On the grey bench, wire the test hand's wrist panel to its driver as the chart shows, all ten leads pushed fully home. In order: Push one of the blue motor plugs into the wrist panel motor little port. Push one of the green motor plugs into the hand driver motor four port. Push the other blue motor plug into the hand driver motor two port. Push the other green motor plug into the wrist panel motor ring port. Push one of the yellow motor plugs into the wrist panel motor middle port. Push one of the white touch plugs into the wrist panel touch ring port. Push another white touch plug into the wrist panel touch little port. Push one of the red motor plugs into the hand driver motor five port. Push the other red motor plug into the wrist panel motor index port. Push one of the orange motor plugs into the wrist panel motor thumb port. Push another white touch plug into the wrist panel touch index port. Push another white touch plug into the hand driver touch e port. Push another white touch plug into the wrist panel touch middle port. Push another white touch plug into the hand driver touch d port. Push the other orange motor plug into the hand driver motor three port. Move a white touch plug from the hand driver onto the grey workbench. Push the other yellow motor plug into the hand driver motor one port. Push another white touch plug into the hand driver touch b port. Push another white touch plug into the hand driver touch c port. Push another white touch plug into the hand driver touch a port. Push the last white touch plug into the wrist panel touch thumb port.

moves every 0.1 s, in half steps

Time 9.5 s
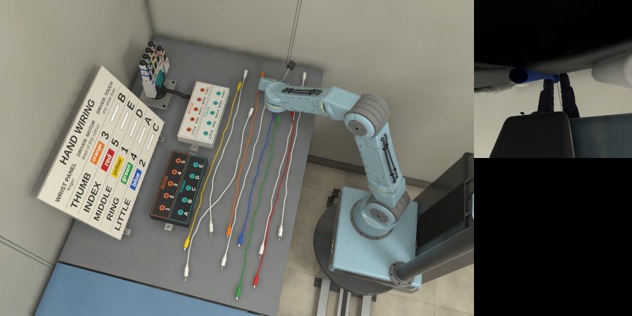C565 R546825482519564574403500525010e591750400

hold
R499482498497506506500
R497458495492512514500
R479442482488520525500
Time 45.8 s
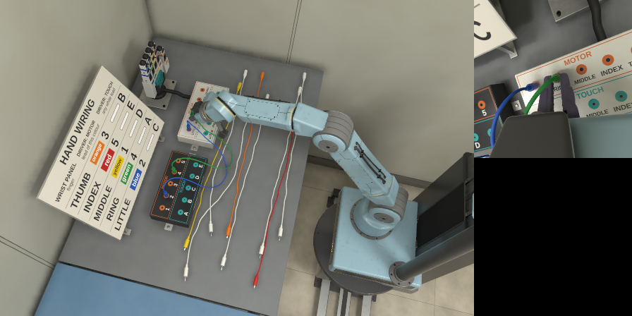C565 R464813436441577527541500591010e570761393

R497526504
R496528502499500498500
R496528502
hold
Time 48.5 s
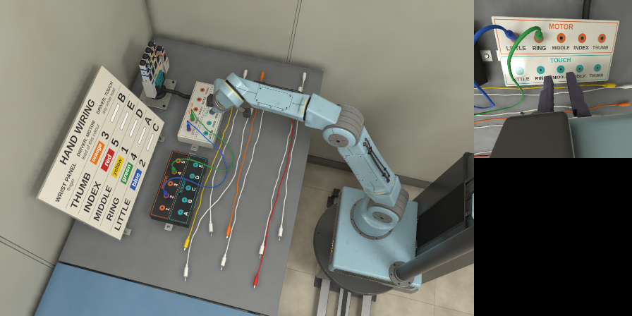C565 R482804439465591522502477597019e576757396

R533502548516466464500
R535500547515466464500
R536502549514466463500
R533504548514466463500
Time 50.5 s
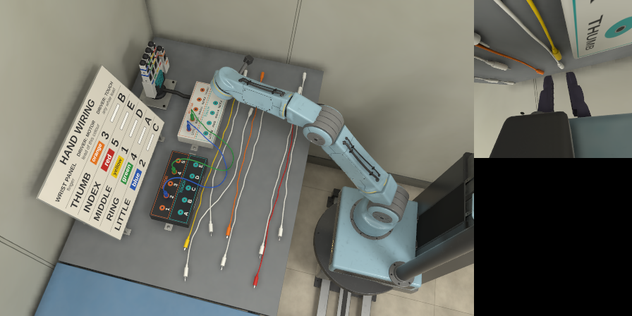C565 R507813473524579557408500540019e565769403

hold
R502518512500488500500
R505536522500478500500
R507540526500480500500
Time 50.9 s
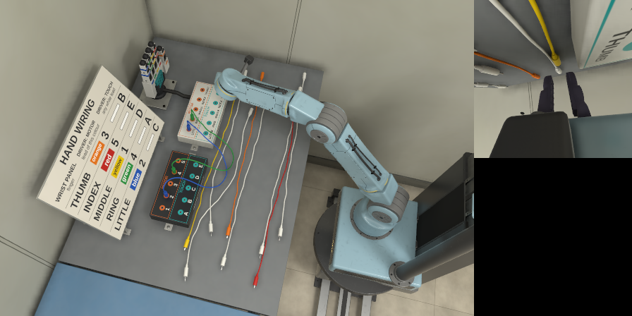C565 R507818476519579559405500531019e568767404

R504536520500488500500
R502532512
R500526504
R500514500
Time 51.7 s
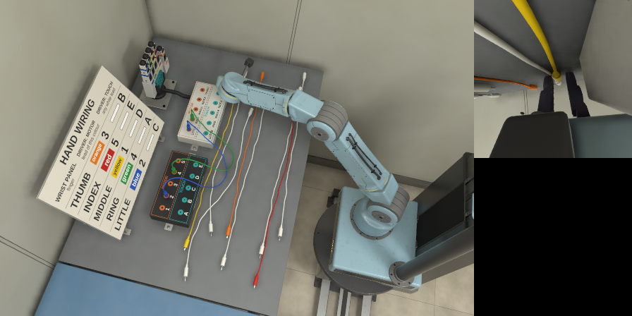C565 R508825478517579559404500527019e568768406

R500500500
hold
hold
hold
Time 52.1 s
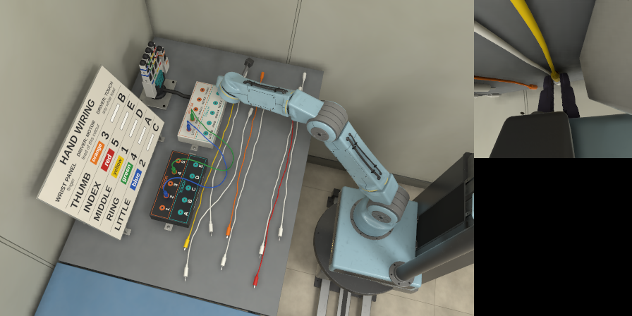C565 R508825478517579559404500527010e568768406

hold
hold
R500478500497506506500
R499454498493512516500
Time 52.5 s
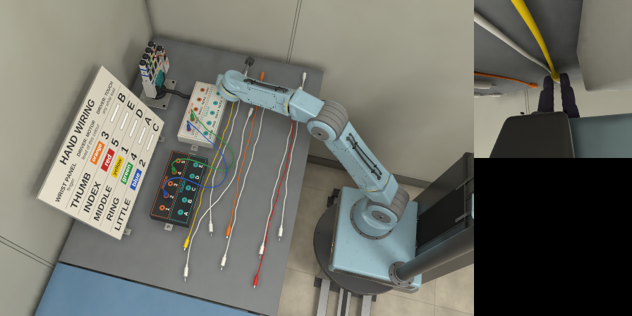C565 R508823478516579558404498529010e569767406

R491442491488520525500
R478448480483526532500
R469458474483530535500
R467468473482530537500
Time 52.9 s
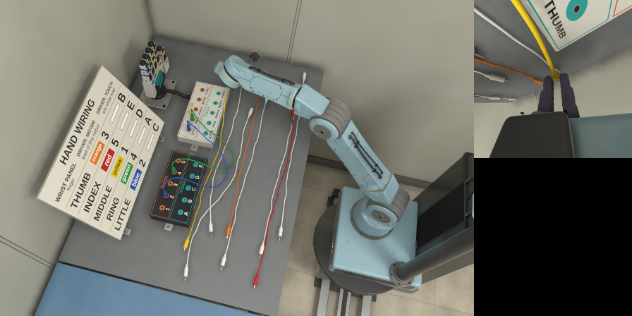C565 R503811473506589546416480550010e570767407

R463476470482530537500
R463474470482530537500
R462474468482530537500
R463474470482532537500
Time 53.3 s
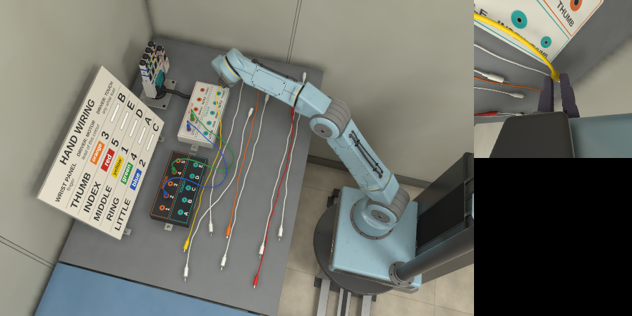C565 R495806468491593536435467568010e570767408

R463476470483530535500
R463478470481530536500
R462482468482530537500
R463488470482530537500
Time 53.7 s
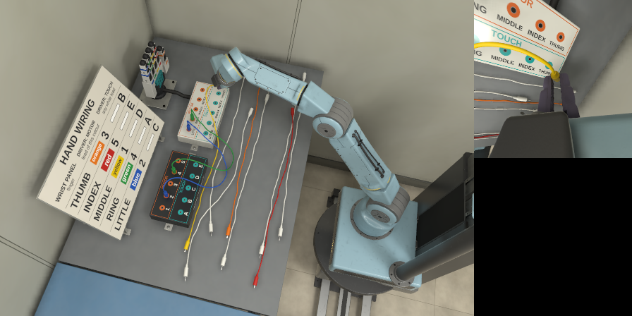C565 R486801460470592527466464587010e572765407

R461494471484530536500e520484498
R461496471482530537500e520482496
R462498468482530537500e518482488
R460500469482530537500
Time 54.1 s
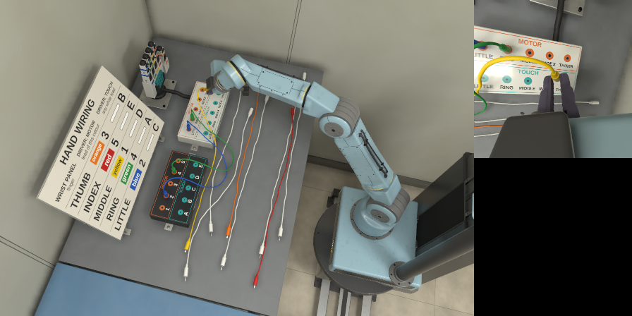C565 R478801454452584524496470595010e576761406

R460498469482532537500
R463498470482532537500
R463500470484530536500
R465504474484530536500
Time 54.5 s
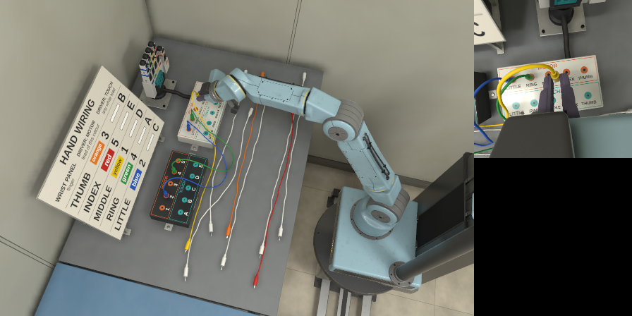C565 R469801448436572528525486596010e577758401

R474518482483528535500
R489530492485524531500
R497536499492514518500
R499534498497506506500
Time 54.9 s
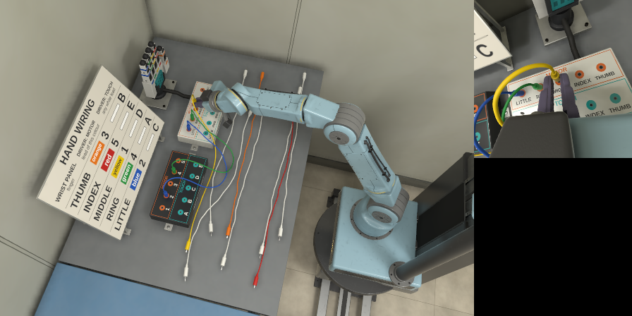C565 R467806446428562532540500592010e577757398

R498522501
R500508500
hold
hold
hold
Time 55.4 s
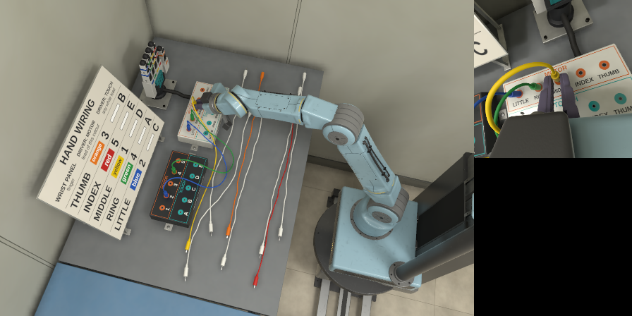C565 R467809446428562532541500591010e577757398

R500504500
R501508502
R501510502
R500510500
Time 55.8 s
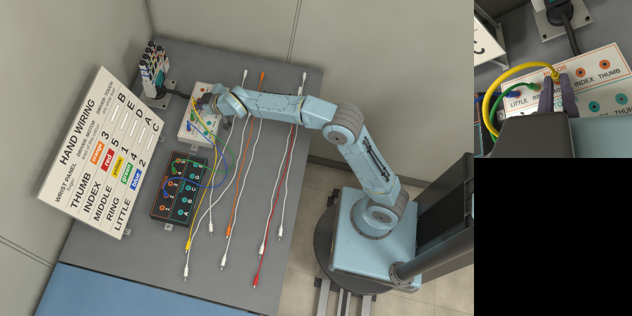C565 R467811446428562532541500591010e576758398

R500512500
R500514500
R498516501
R498522501
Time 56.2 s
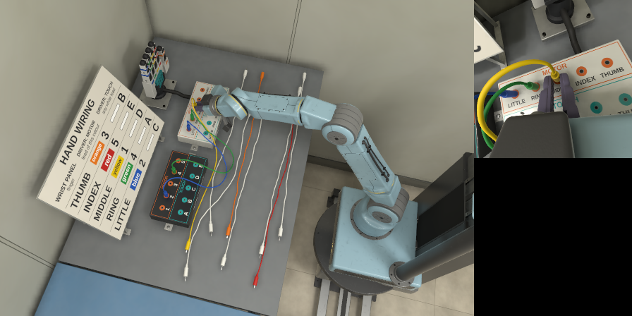C565 R467812446428561532541500591010e576758398

R498526501
R496528502
R496528502
hold
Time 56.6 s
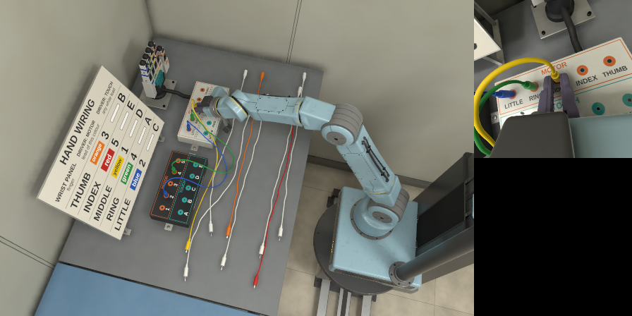C565 R467814446427560533541500591010e576758398

hold
R498508501
R500498500
hold
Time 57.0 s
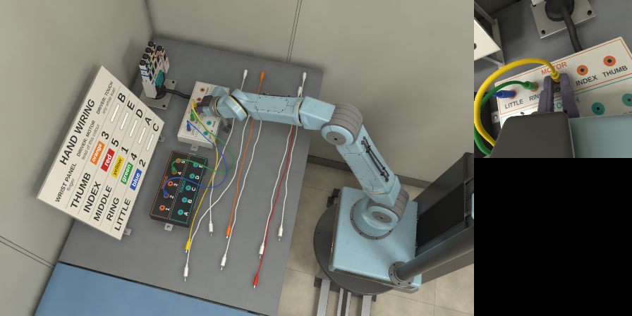C565 R467814446428561532541500591010e576758398

R500496500
hold
hold
R500496500501500502510
R500496500501500502508
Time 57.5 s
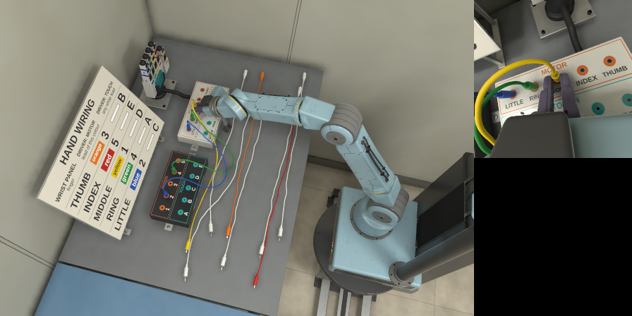C565 R467814446428561532541500591014e576758398

hold
R501502502
R502502499
R503500496
R509490491
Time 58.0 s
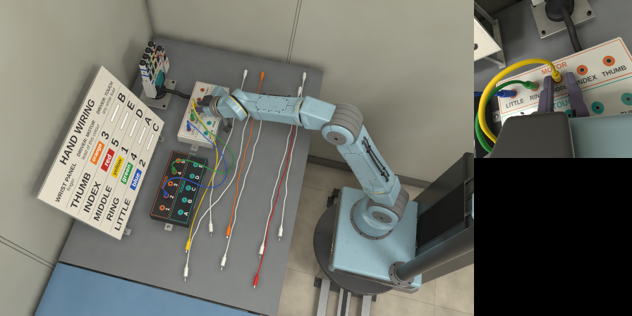C565 R467813446428561532541500591018e576758398

R522472486
R536462482504494491500
R547464481511486478500
R547476490515480469500
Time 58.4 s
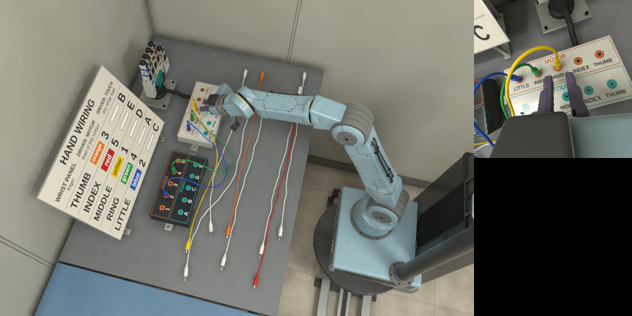C565 R474807442431565531536494593018e583753395

R543486504518474463500
R539494522521472459500
R535500535521472459500
R533502543521470459500
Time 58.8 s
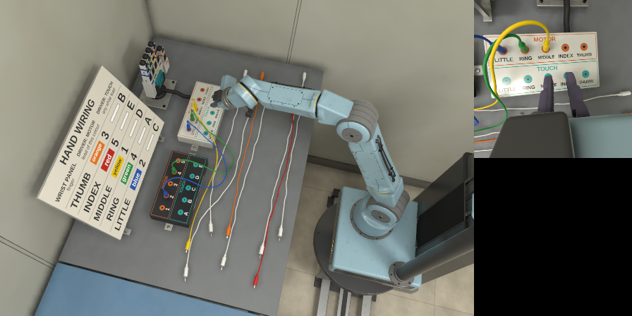C565 R483805446446579529512473596018e585752397

R535502547522470458500
R537502546522472458500
R534500545522472458500
R533502543521472459500
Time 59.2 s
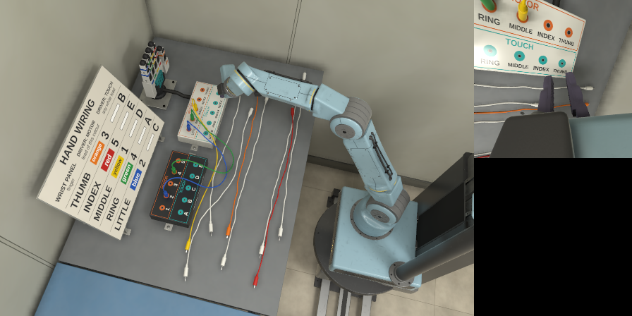C565 R490805455464587532484460590018e581756402

R533502543521472459500
R533502543521472459500
R532502542521470459500
R532504542522470458500
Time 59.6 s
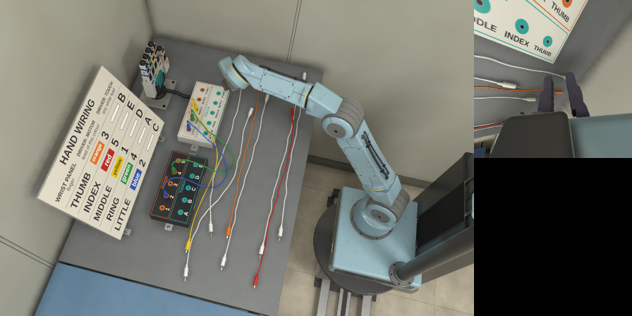C565 R498805465486590541448458574018e577760404

R533504543522472458500
R530502543521472459500
R530502543521472459500
R529502541522472461500
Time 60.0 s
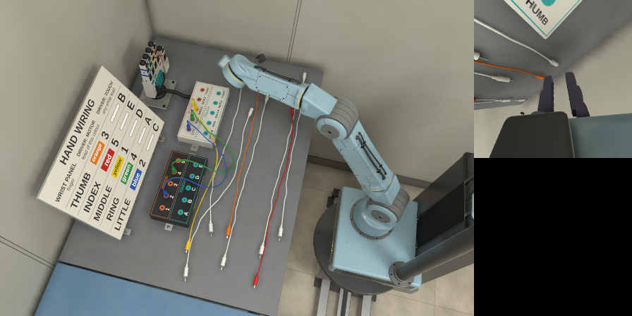C565 R505806474503584554422468554018e574762405

R532502542522470458500
R528510539522472458500
R523522533522472461500
R514534522519474464500
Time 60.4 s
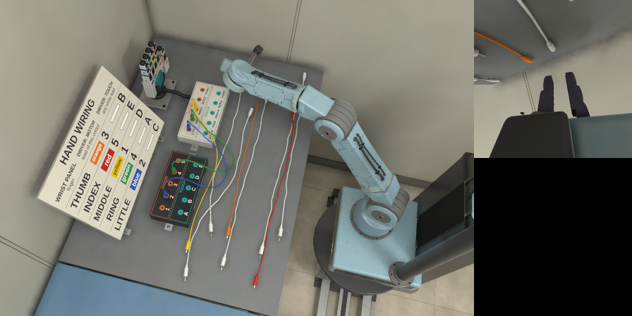C565 R511808483514572568406488531018e573763404

R508542510515482473500
R501536502509488484500
R500516500
R500502500
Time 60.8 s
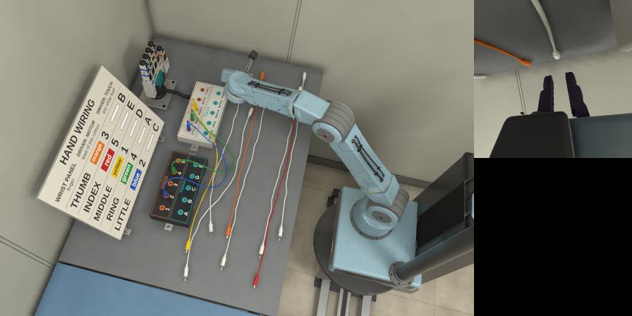C565 R512815484516564575402500521018e572763403

hold
hold
hold
R501512513
R504524528
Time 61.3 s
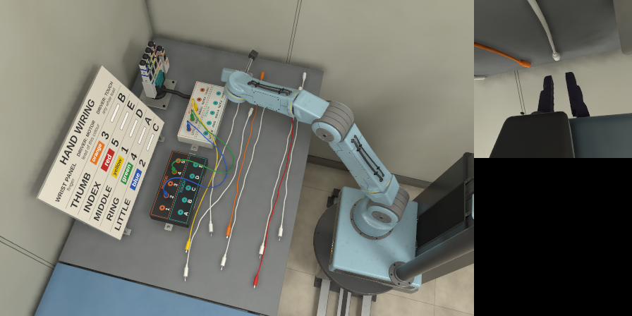C565 R512815485516564575402500521018e571764403

R506530536
R504526532
R503526526500498500500
R502524515
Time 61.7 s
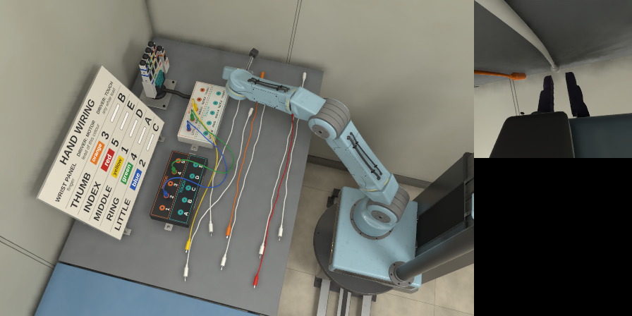C565 R513822492516565575402500521018e570767408

R501522506
R501520502
R500512500
R500504500
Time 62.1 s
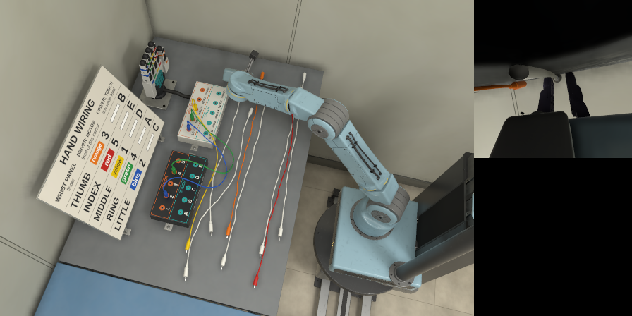C565 R514825493516564575402500521018e569768409

hold
R500504500500500500481
hold
hold
hold
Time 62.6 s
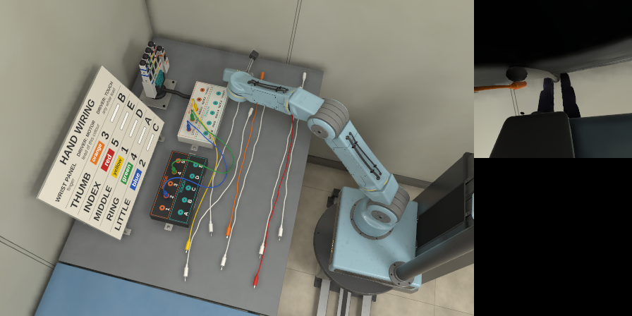C565 R514825493515564575402499521011e569768408

hold
hold
hold
hold
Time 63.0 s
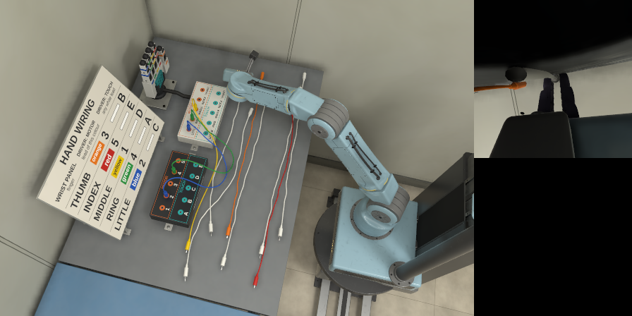C565 R514825493515564575402499521010e569768408

R499478498495506507500
R499452494490514515500
R495432478487524526500
R486434462484530534500
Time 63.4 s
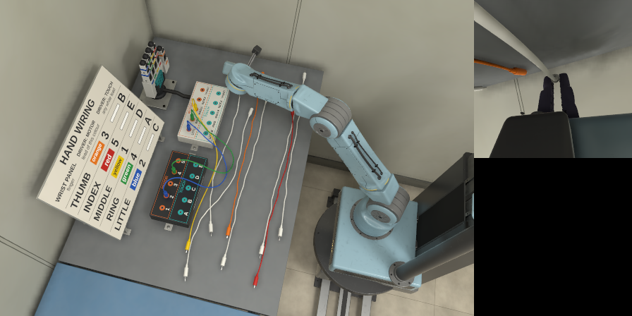C565 R513817491515570569405490531010e571766408

R478438448482532537500
R474446441480534538500
R473452439479534537500
R475450438480534538500
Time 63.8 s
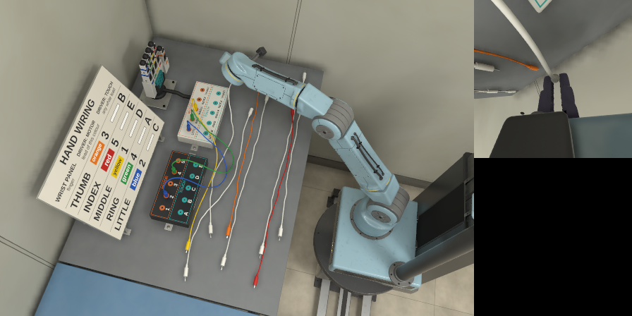C565 R508804479509582556422471555010e572764406

R476450440480534538500
R474452441480532538500
R472458440480532538500
R472462440480534538500
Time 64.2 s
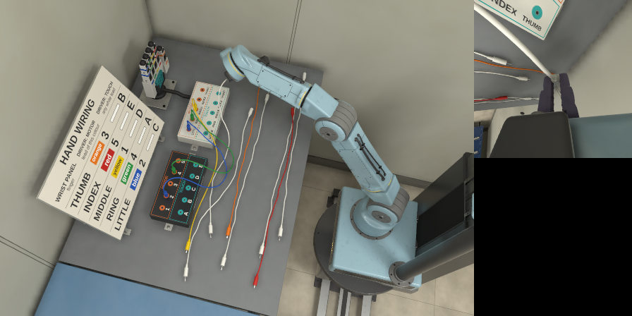C565 R502795467498590544446462575010e573762403

R469474444480534538500
R464482442480534538500
R459492443482532537500
R458496441480532538500e520480487
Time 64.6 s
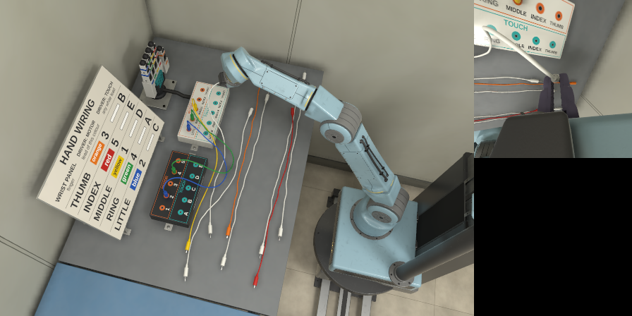C565 R494790453479592533482463591010e576758399

R460498444480532538500
R460498444480534538500
R458500441480534538500
R461502446482532537500
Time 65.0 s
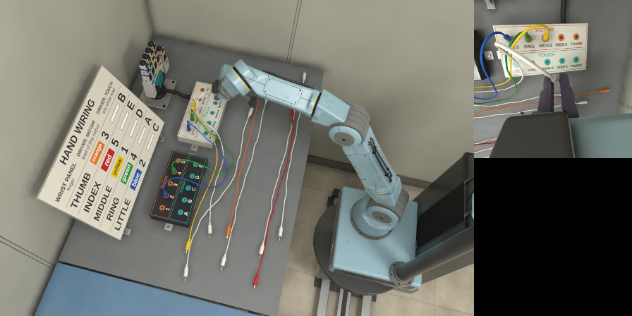C565 R485790440460588527515477596010e580754395

R465520453482532537500
R470540462481532536500
R485562481486524528500
R494574494490516519500
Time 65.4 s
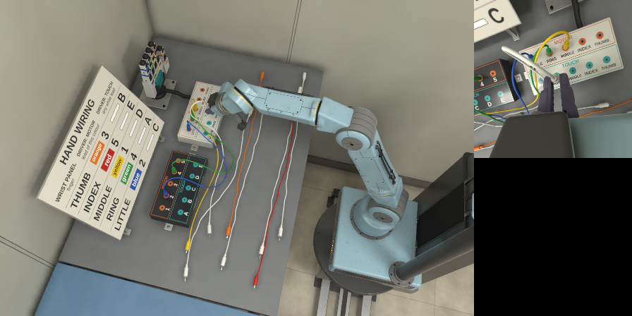C565 R479798433445579528540496592010e584751390

R498564501495510512500
R500544500
R502522499
hold
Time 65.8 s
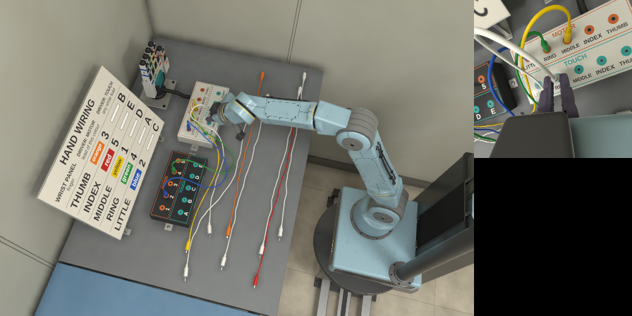C565 R479808433442576529544500590010e583751390

hold
hold
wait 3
R499504498
R499506498499500498500
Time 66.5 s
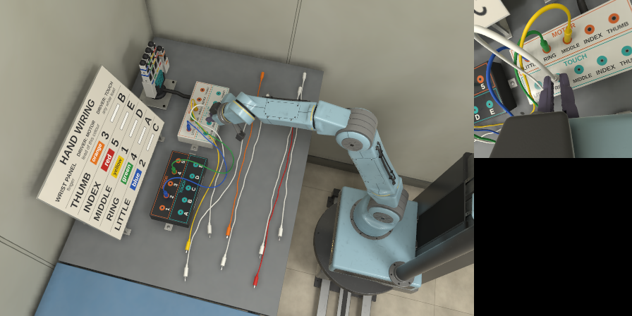C565 R479808433442576529544500590010e583751390

R500510500
R500510500
R500508500
R500506500
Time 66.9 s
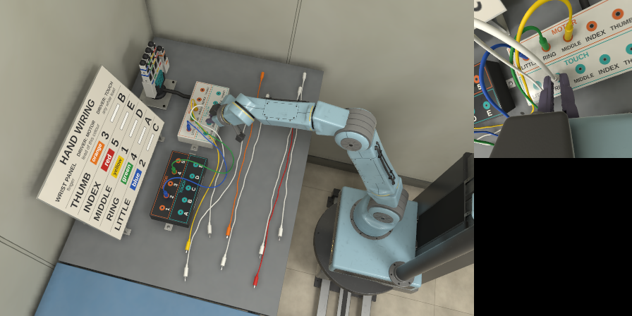C565 R479810432443577528544500590010e583751390

R500508500
R500508500
hold
hold
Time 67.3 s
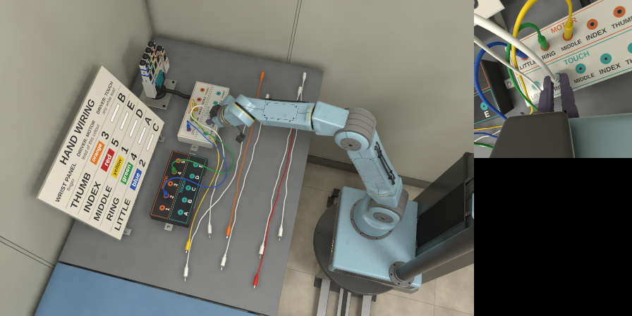C565 R479811433443577528544500590010e583751390

R498512501
R498522501
R498528501
R498526501
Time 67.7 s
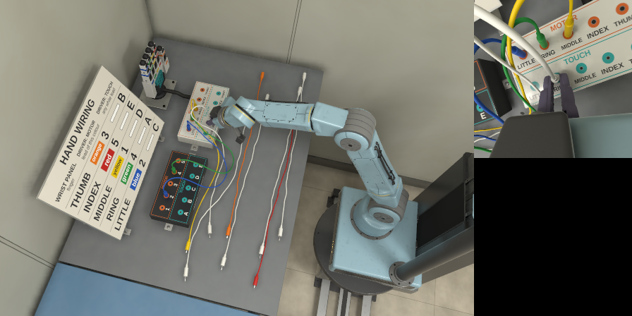C565 R479813432442576529544499590010e582752390

R496526502
hold
hold
hold
R498508501
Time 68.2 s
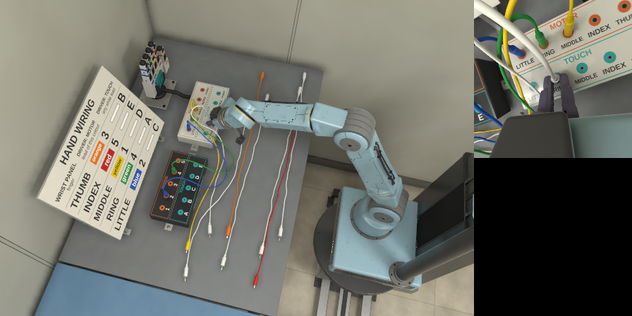C565 R479814433442576529544500590010e582752390

R500498500
hold
R500496500
hold
hold
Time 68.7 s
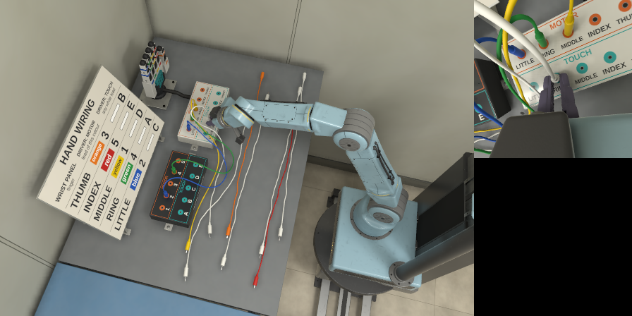C565 R479814433443577528544500590010e582752390

R500496500501500502510
R500496500501500502509
hold
hold
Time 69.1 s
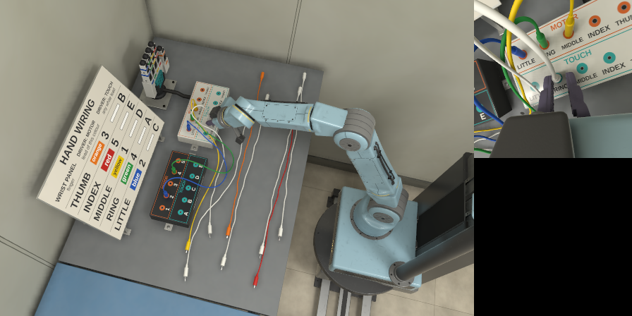C565 R479814432442577528544500590019e582752390

R502502499
R500500496
R505488493
R517470489
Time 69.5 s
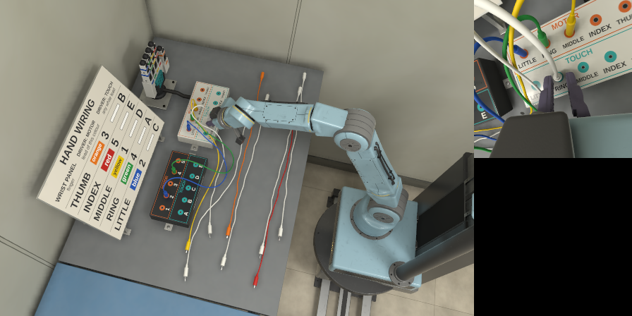C565 R479813432442577528544500590019e583751389

R529450486502496495500
R536436482505490488500
R541432484509482479500
R544432485515474469500
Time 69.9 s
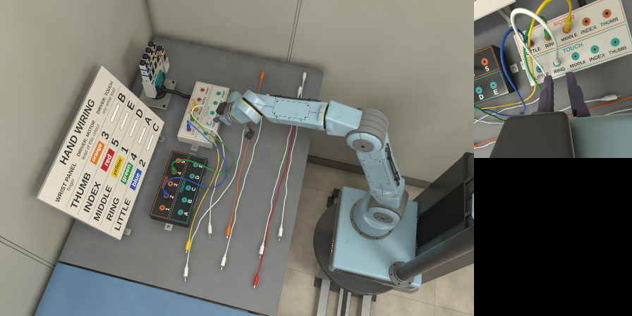C565 R485802429446579528539495592019e590747387

R540450494516470464500
R534478504517470461500
R531496515516468459500
R528502517516468459500
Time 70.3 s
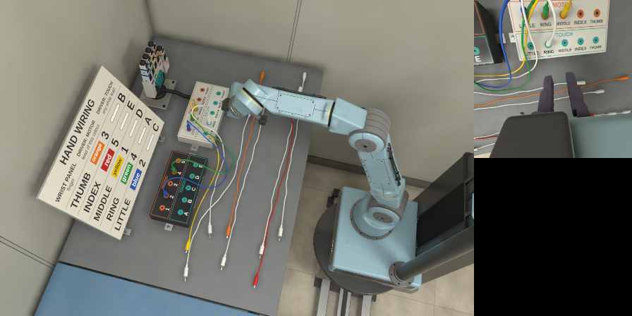C565 R494793428465589527510475596019e590747387

R528504517516468459500
R528504517517468461500
R526504518517468461500
R525504516517468461500
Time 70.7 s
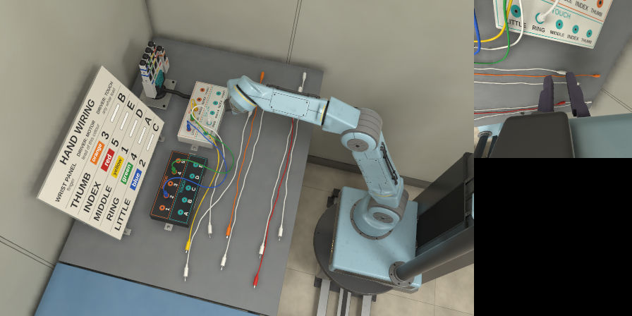C565 R500794432483593532482465592019e585750388

R527510515517468461500
R528516517517468461500
R526522518517468461500
R525524516518470463500
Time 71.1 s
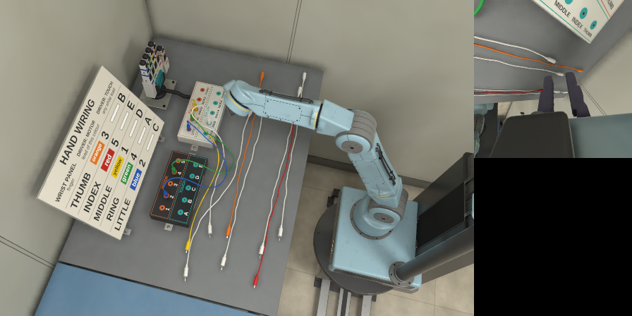C565 R506797436503590543446465577019e582751388

R525524516518470463500
R525524516517468461500
R525526516517468461500
R525524516517468461500
